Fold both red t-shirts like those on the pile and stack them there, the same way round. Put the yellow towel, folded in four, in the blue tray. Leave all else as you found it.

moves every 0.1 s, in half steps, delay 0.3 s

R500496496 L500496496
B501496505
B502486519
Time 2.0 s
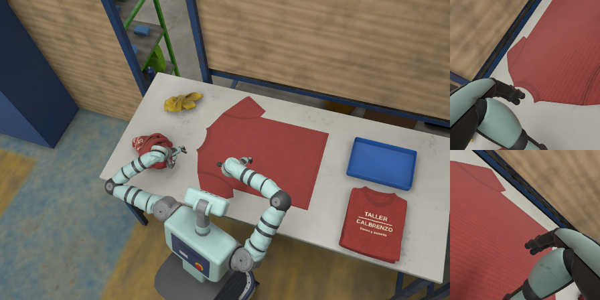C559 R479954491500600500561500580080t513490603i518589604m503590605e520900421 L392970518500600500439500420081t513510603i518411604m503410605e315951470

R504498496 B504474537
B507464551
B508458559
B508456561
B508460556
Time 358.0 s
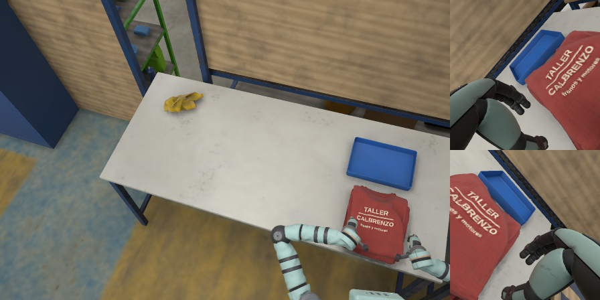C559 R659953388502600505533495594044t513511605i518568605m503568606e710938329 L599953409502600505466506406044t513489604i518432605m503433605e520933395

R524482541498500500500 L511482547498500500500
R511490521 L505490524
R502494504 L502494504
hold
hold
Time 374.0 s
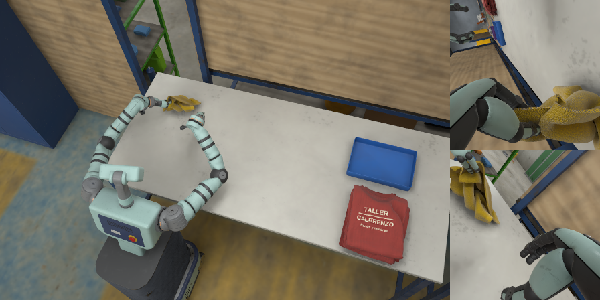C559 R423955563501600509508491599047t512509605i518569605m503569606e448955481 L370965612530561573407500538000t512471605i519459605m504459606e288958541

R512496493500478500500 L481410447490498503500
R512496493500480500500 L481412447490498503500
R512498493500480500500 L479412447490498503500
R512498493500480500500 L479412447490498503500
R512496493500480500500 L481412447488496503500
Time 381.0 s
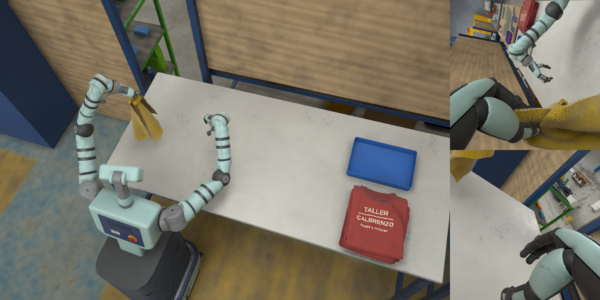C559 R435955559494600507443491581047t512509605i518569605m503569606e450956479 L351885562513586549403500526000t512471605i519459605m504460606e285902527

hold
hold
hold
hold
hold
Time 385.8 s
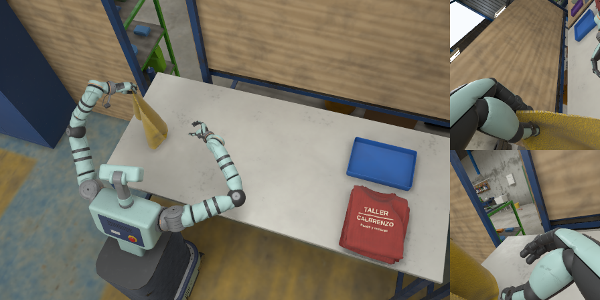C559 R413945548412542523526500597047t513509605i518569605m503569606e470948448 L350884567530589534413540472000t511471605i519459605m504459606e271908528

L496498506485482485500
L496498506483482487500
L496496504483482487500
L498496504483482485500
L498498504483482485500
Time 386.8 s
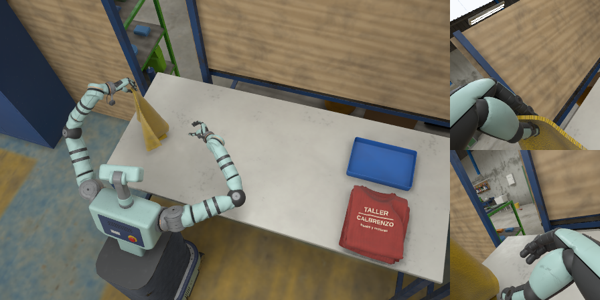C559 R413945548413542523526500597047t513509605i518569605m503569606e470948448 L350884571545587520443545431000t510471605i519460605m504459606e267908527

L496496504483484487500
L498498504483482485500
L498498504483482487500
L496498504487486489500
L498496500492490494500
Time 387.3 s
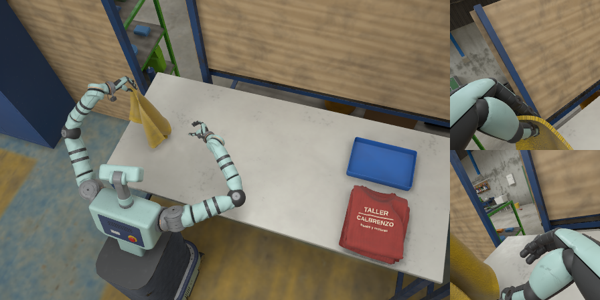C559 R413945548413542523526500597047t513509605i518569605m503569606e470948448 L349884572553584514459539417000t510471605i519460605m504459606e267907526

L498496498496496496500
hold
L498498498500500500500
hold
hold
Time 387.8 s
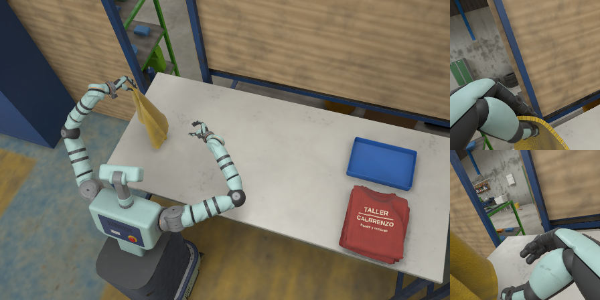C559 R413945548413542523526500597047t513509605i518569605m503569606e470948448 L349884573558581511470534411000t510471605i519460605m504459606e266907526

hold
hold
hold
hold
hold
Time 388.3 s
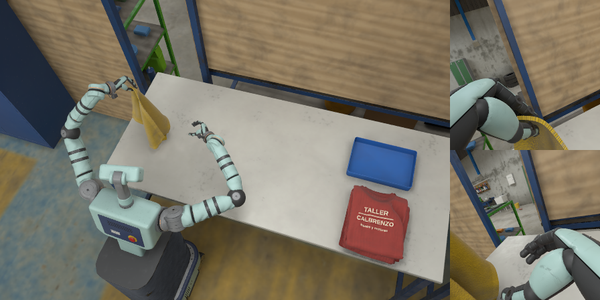C559 R413945548413542523526500597047t513509605i518569605m503569606e470948448 L349884573557581511470534411000t510471605i519460605m504459606e266907526

hold
hold
hold
hold
hold
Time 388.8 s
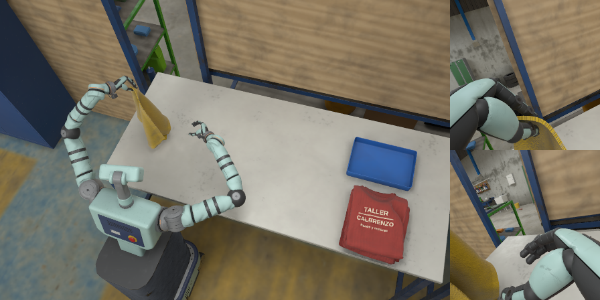C559 R413945548413542523526500597047t513509605i518569605m503569606e470948448 L349884573557581511470534411000t510471605i519460605m504459606e266907526

hold
hold
hold
hold
hold
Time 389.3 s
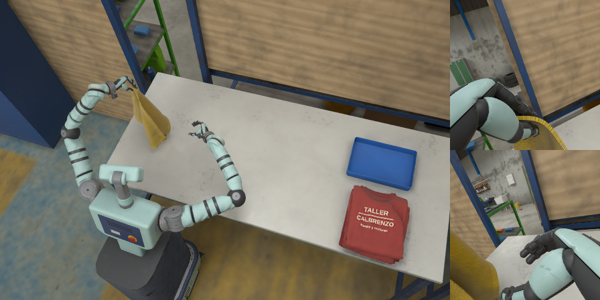C559 R413945548413542523526500597047t513509605i518569605m503569606e470948448 L349884573557581511470534411000t510471605i519460605m504459606e266907526

hold
hold
hold
hold
hold
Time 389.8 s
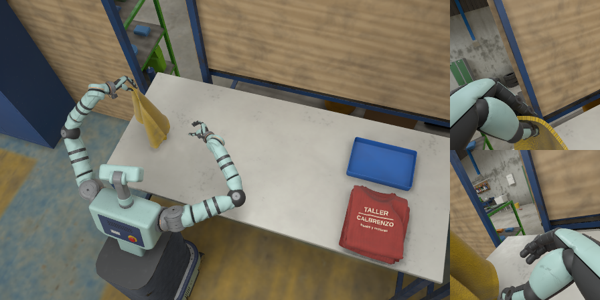C559 R413945548413542523526500597047t513509605i518569605m503569606e470948448 L349884573557581511470534411000t510471605i519460605m504459606e266907526

hold
hold
hold
hold
hold
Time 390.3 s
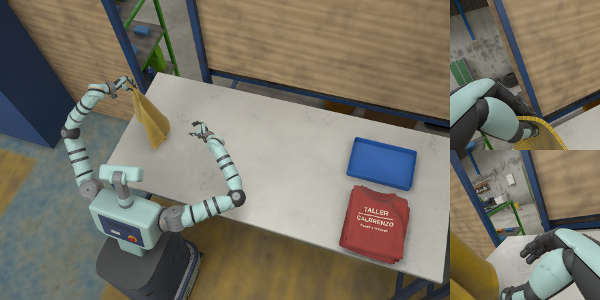C559 R413945548413542523526500597047t513509605i518569605m503569606e470948448 L349884573557581511470534411000t510471605i519460605m504459606e266907526

hold
hold
hold
hold
hold
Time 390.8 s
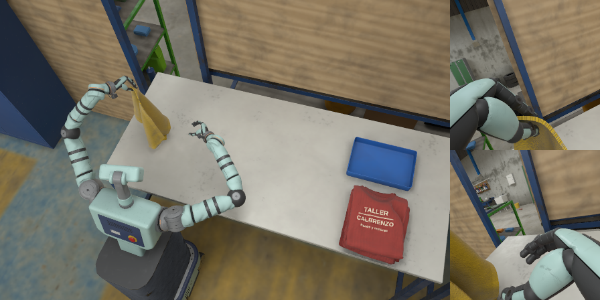C559 R413945548413542523526500597047t513509605i518569605m503569606e470948448 L349884573557581511470534411000t510471605i519460605m504459606e266907526

hold
hold
hold
hold
hold
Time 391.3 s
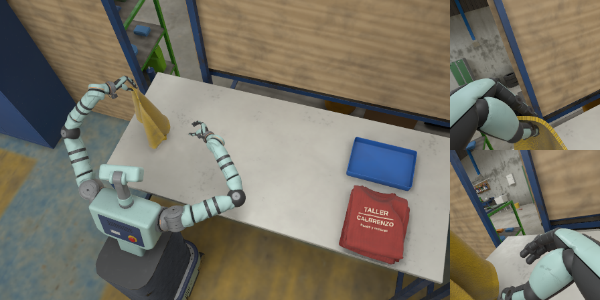C559 R413945548413542523526500597047t513509605i518569605m503569606e470948448 L349884573557581511470534411000t510471605i519460605m504459606e266907526

hold
hold
hold
R486510505500494502500t500499500i500501500m500501500
R473524514500486506500t500498500i500502500m500502500
R461536522499480510500
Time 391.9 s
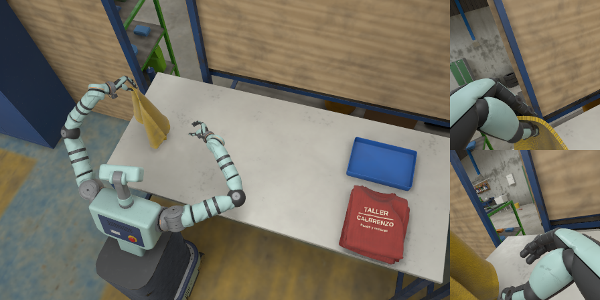C559 R413945548413542523526500597047t513509605i518569605m503569606e470948448 L349884573557581511470534411000t510471605i519460605m504459606e266907526

R452544527501476510500t500498500i500502500m500502500
R448550529501474510500
R448550529501472510500t500498500i500502500m500502500
R448548527499472512500
R448548529499474512500t500498500i500502500m500502500
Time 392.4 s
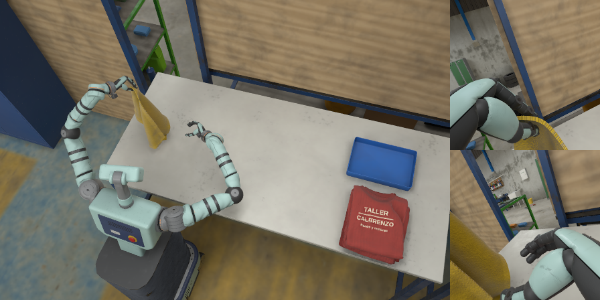C559 R403955554407536508509501600051t512508605i518571605m503571606e463962461 L350884574557581511470534411000t510471605i519460605m504459606e266907526

R448550529501474510500
R448548527501476510500t500498500
R459536520500480508500
R471522512500486504500e448518533
R486510505
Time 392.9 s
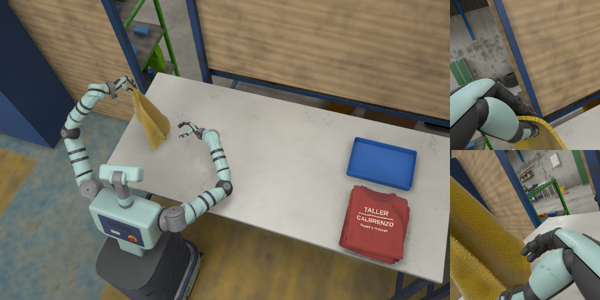C559 R391968561405527485484501599055t512506605i518573605m503573606e450974474 L349884573557581511470534411000t510471605i519460605m504459606e266907525

hold
hold
hold
hold
hold
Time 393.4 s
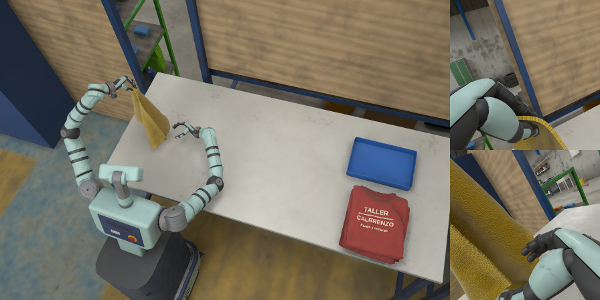C559 R384974564406523474474500596056t512504605i518574605m503574606e440978481 L349884573558581511470534411000t510471605i519460605m504459606e266906525

hold
R502496498
hold
hold
R500496496
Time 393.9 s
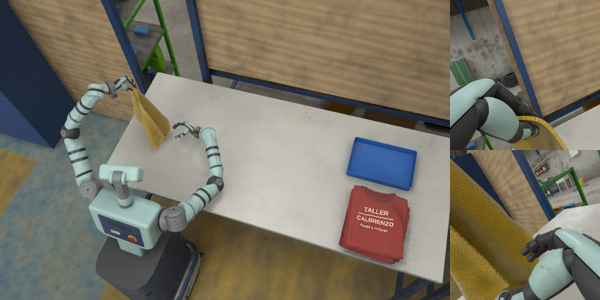C559 R384974564406523474474500597056t512504605i518574605m503574606e440978481 L349884574558581511470534411000t510471605i519460605m504459606e266907525

hold
hold
hold
hold
R477502491
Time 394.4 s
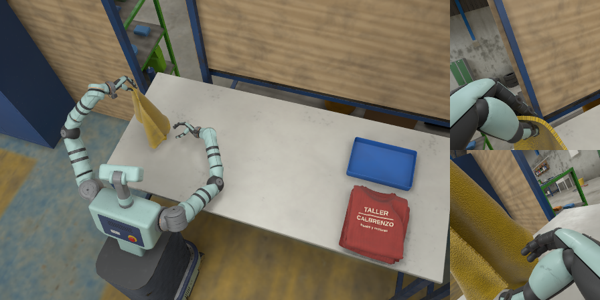C559 R384974564406523475474500597056t512504605i518574605m503574606e440978481 L349884574558581511470534411000t510471605i519460605m504459606e266907525

R455506483
R447508483
R447510483500500502500
R447510483
R451508483
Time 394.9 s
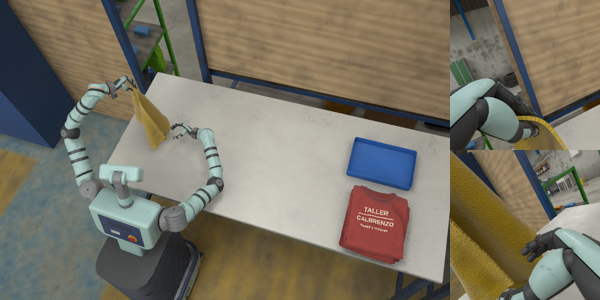C559 R378976563406523475474500597056t512504605i518574605m503574606e440981480 L349884574557581511470534411000t510471605i519460605m504459606e266907525

R471502488
R490498493
hold
hold
R496498496
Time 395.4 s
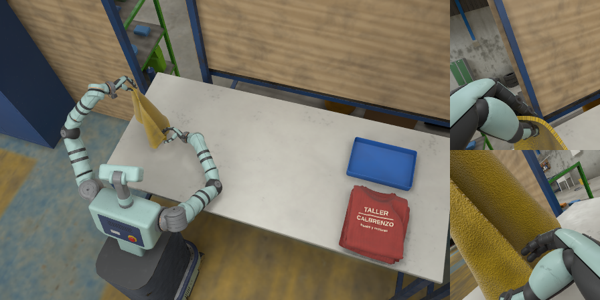C559 R367978559406522475474500597056t512504605i518574605m503574606e438984479 L349884574558581511470534411000t510471605i519460605m504459606e266907525

R492498496t500501500i500499500m500499500
R490498493t500504500i500497500m500498500
R490498493t500501500i500499500m500499500
Rt500505500i500496500m500498500
Rt500499500i500501500m500501500
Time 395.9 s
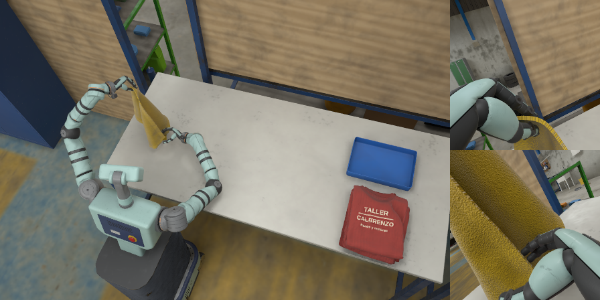C559 R365978559406522475474500597055t512505605i518573605m503573606e437984479 L349884574558581511470534411000t510471605i519460605m504459606e266907525

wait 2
Rt500501500i500498500m500499500
Rt501507500i500494500m500497500
Rt501500500i500499500m501500500
Rt500506500i500496500m500497500
Rt500501500i500498500
Rt500502500m500499500
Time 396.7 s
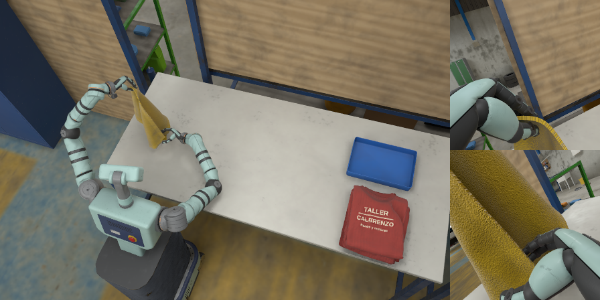C559 R365979559406522475474500597048t513509605i518569605m503571606e437985479 L349884574558581511470534411000t510471605i519460605m504459606e266907525

Rt500508499i500494499m500496499
Rt500501500i500499500m500499500
Rt500506499i500496500m500497499
Rt499500500i500500501m500498500
Rt500502500i500499500m500499500
Rt500508499i500495499m500497500
Rt500502500i500497500m500496500
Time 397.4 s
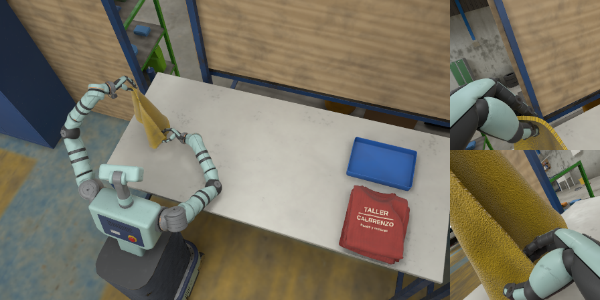C559 R365979559406522475474500597037t513516604i518564605m503567605e437985479 L349884574558581511470534411000t510471605i519460605m504459606e266907525

Rt500501500m500495500
Rt500499500i500501500m500501500
Rt500505499i500497499m500499500
Rt500501500i500498500m500498500
Rt500502500i500497500m500495500
Rt500500501m500495500
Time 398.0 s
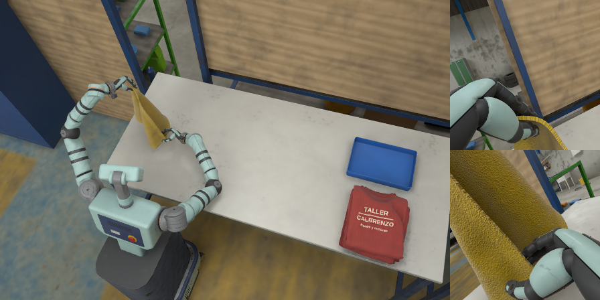C559 R365979559406522475474500597031t513519604i518561605m503564605e437985479 L349884574558581511470534411000t510471605i519460605m504459606e266907525

Rt500501500i500499500m500499500
Rt501508498i500495499m500499499
Rt500501500i500499500m500499500
Rt500505499i500497500m500498500
Rt499499501i500499501m500496501
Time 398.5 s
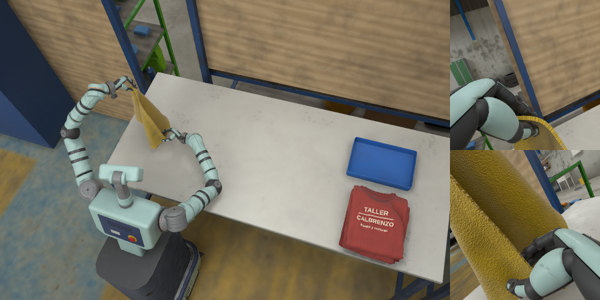C559 R365979559406522475474500597023t513522604i518557605m503559605e437985479 L349884574558581511470534411000t510471605i519460605m504459606e266907525

Ri500501500m500501500
Rt500505499i500496499m500498499
Rt500499500i500499500m500499500
Rt501505499i500495500m500496500
Rt500498501i500501501m500499501
Rt500499501i500500501m500498500
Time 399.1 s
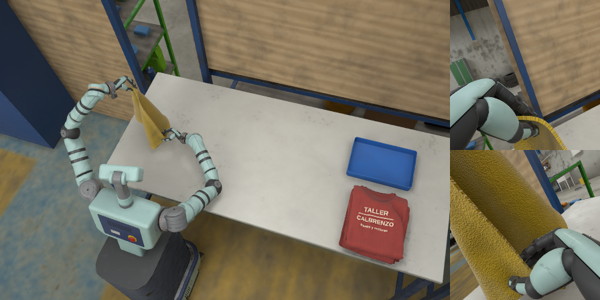C559 R365979559406522475474500597016t513526604i518554605m503557605e437985479 L349884574558581511470534411000t510471605i519460605m504459606e266907525

Rt500503499i500498499
Rt500500501i500499500m500498500
Rt500503499i500497499
Rt501507498i500494498m500497499
Rt500503500i500497500m500496500
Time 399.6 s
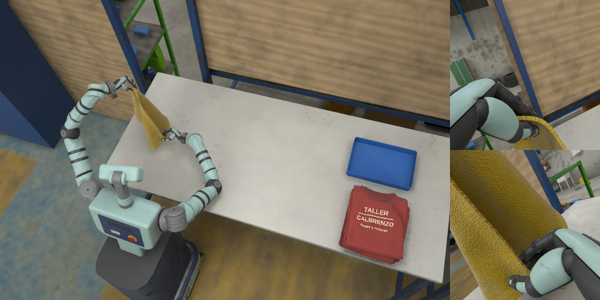C559 R365979559406522475474500597013t513527604i518552605m503554605e437985479 L349884574558581511470534411000t510471605i519460605m504459606e266907525

Rt500501500i500501500m500499500
Rt500504499i500499500m500499500
Rt501512496i500493497m500496498
Rt501513495i500491497
hold
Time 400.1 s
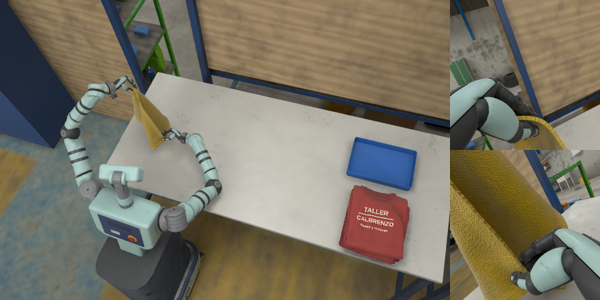C559 R365979559406522475474500597006t513531604i518549605m503551605e437985479 L349884574558581511470534411000t510471605i519460605m504459606e266907525

hold
Rm500498500
hold
Ri499492498
Rm500498499
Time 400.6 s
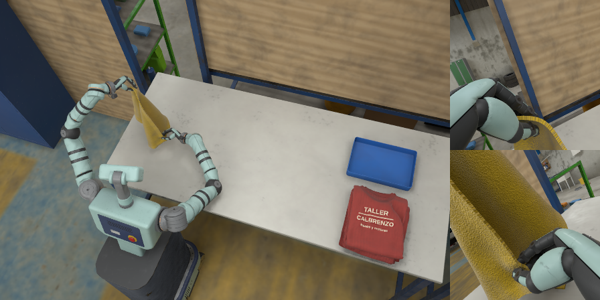C559 R365979559406522475474500597000t514535602i518547604m503547604e437985479 L349884574558581511470534411000t510471605i519460605m504459606e266907525

Rt501510496i499492497
Ri499492497m500498499
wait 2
R508490494500506496500 L494496498
R519482491500512492500 L488496499
R529476488503516488500 L482494501
R537472488503520484500 L478494503502502502500
R541468488501524484500 L478494505
R541468486501524484500 L480496505502502500500
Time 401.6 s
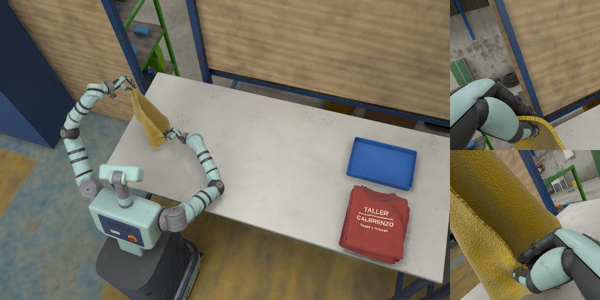C559 R367977558405526480480501598000t513535602i518546604m503547604e441983478 L347884574558581511470533411000t510471605i519460605m504459606e265907525

R543464486503522482500 L484498503
R543464486503518480500 L484498503500500502500
R543462486503516478500 L484498503500500502500
R545462487501516476500 L486500503
R545460487501516476500 L488504503502500502500
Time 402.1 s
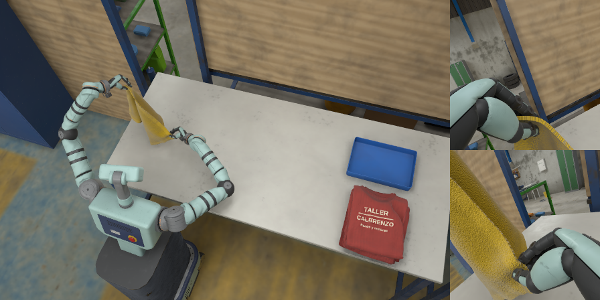C559 R380968556410543503503500600000t513535602i518546605m503547604e457966469 L341884576557582511468534411000t510471605i519460605m504459606e262908525

R545460489501516476500 L488506501
R547458489501516476500 L488506501500500502500
R545458487501516476500 L488506501
R545456487501516476500 L492508502500498502500
R545454489503514476500 L494510500
